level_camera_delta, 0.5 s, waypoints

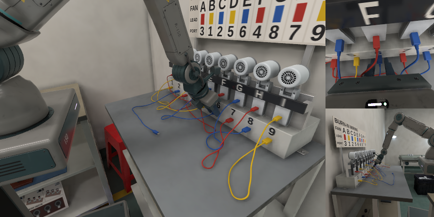R 178 323 567, 51 81 28, 47 0 -88, 26. Camera 1173, -3 46 88, 100 7 0

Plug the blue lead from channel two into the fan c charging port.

R446431475500505500500
